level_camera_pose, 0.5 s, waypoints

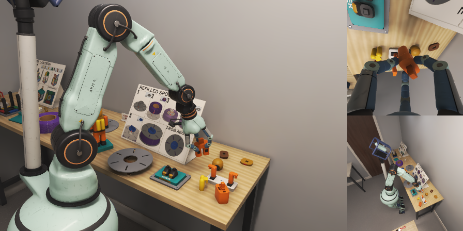R 114 555 1003, 33 93 16, 73 -36 58, 35, tips 0 -23 146, 25 15 147, -21 13 145. Base. Camera 1550, 0 39 92, 100 -1 0
R529639501533593516573464558035t500500500i500500500m500500500 B500500500

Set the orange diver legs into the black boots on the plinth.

R501640496522598495598479504020t500505498i491493496m504501499
